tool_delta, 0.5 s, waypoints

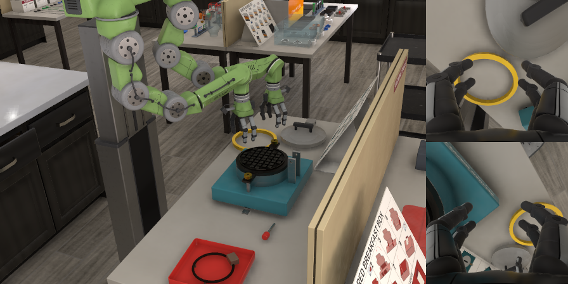R 55 954 1813, -1 100 -1, -41 1 91, 79, tips 18 -48 147, 18 47 147, -18 47 147, -18 -48 147. L 198 998 2012, 0 100 -1, 52 -1 -86, 79, tips 18 48 147, 18 -48 147, -18 -48 147, -18 48 147. Base. Camera 1092, -3 48 88, 100 7 0

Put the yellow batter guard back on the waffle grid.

R470565578500499427501t500500500i500500500m500500500r500500500 L517413541500502441501t500500500i500500500m500500500r500500500 B500500500
